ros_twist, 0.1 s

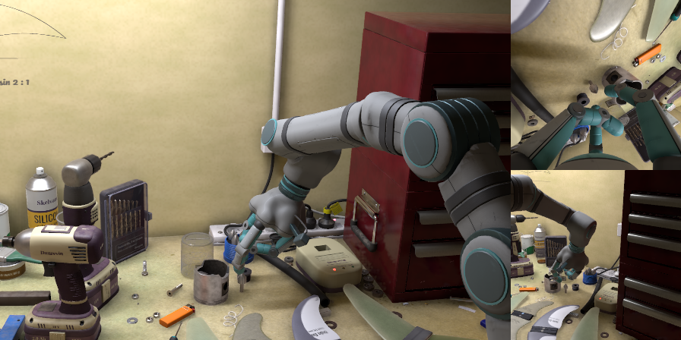R 102 -673 968, 36 -21 -91, 78 -47 42, 41, tips 0 34 127, 25 14 179, -25 14 179. Camera 622 442 1618, -40 -85 -34, -91 41 4

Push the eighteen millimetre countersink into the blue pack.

twist: {linear: {x: 0.000, y: 0.000, z: 0.000}, angular: {x: 0.00, y: 0.00, z: 0.00}}
gripper: {position: 0.042}
thumb: {thumb_x: 0.000, thumb_y: 0.000, thumb_z: 0.000}
index: {index_x: 0.000, index_y: 0.000, index_z: 0.000}
middle: {middle_x: 0.000, middle_y: 0.000, middle_z: 0.000}
